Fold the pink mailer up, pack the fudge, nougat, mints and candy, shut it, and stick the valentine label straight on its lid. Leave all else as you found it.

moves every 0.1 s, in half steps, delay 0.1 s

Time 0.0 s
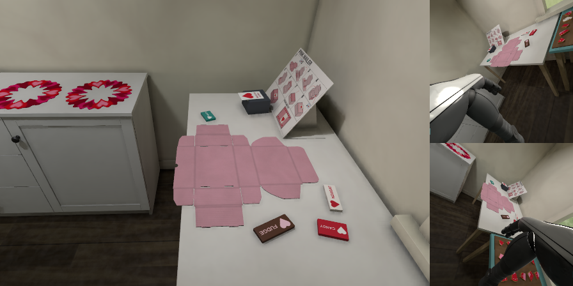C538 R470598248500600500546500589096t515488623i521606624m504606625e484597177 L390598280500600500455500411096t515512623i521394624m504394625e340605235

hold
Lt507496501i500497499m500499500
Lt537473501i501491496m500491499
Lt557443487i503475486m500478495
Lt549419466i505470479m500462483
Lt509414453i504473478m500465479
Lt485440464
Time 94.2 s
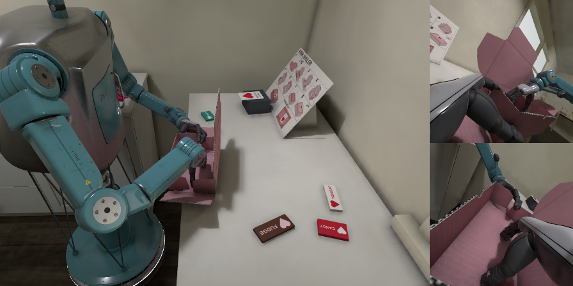C538 R490670424501600502524498597085t515495624i521597625m505594625e443620343 L479661460487517402405528517092t515509624i522404626m509399625e402632529

L513490501500504511500
Rt500504501m498509501 L514492503500504511500
Rm498510501 L515496505
L517498504501502508500
L516500502501504508500
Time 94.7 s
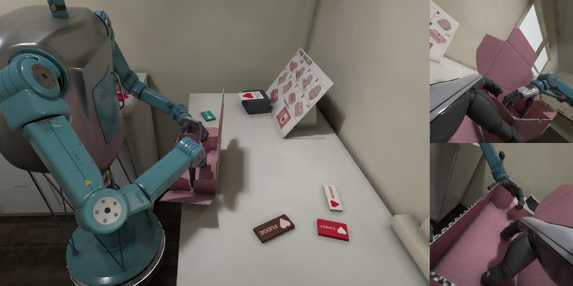C538 R490670424501600501524499597084t516497624i521597625m504596625e443620343 L481658461484516403405522520091t515509624i522404626m506402626e405630532

L514502503
Rt499503500m499509501 L512504504500502506500
hold
Rt499502500m500509501
hold
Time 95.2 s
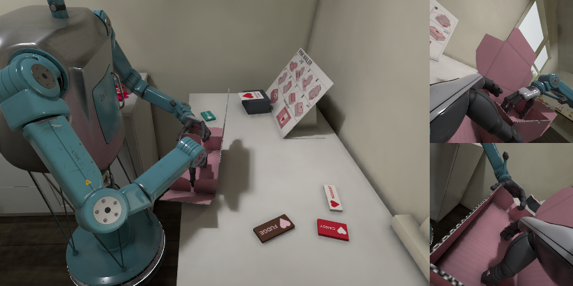C538 R490670424501600501525499597084t516498624i521597625m503597625e443620343 L482657461481516403405520522091t514509624i522404626m507403626e407630532

hold
Rt498501500 L505504502t501499500i499498499m498497499
Lt501505499i500491497m498490498
L507502501t501511495i500484494m498485496
L509502501t500512494i500484493m498485495
Rm501509500 L510504502t500509494m497486494
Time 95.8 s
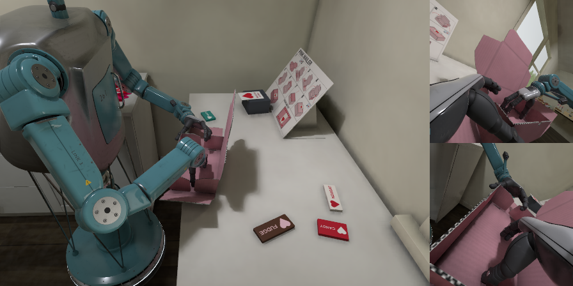C538 R490670424501600501525498597084t516498624i521597625m503597625e443620343 L483657461481516403405520522096t515521619i522389620m509391622e407630532

L510506502t500505496m496489495
Rt498500500 L510508502t501504497i499498500m495491497
L509510501t500504496m494494498
L509510501t500501500i499503501m494502501
Rt497500500 L509512501t500498501m494505502
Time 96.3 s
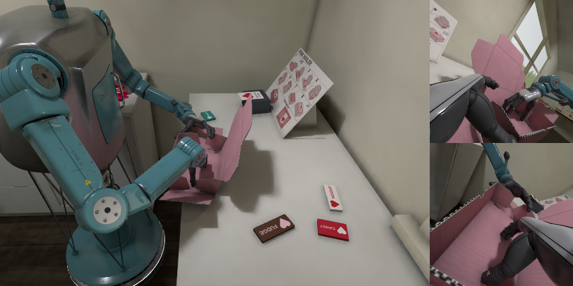C538 R490670424501600501525499597084t516498624i521597625m504597625e443620343 L484656461482517403405521522096t515528614i521385619m510380618e408630532

Rm501508501 Lt500496502i500504501m494507503
Rt497499500 L505514502
Lt500496501i500502501m494504502
Lt500496502i499502502m494503502
Rt497499500 Lt499495503i499503502m494503502
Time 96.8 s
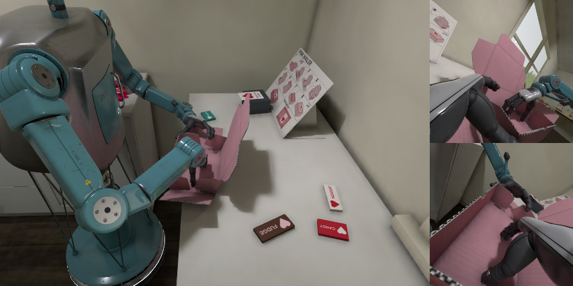C538 R490670424501600501525499597084t516497625i521597625m504597625e443620343 L484656461482517403405522522096t516523616i522390620m510387621e408630532

Lt499494503i499504502m494503502
L505512502t499493503i499505502m494504502
Lt500492503i499505502m494504502
Lt500493503i499505502m495504502
Rt497499499 Lt500493503i500505503m495506502
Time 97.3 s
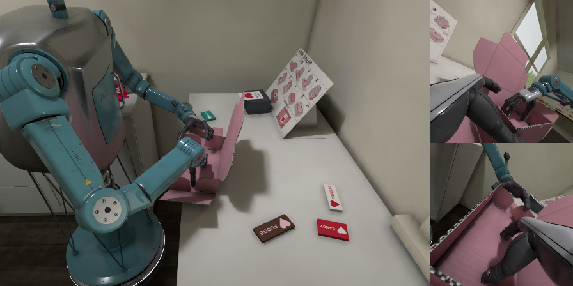C538 R490670424501600501525499597084t515497625i521597625m504597625e443620343 L484656461481517403405521522096t515514621i521398624m510395624e408630532

Lt500494502i500505502m495506501
Lt500496501i500503501
Rt497499500 Lt500498501i499500500m495501500
Lt500500501
Lt500500501i500498500m496498500
Lt500501500i500496499m496496499
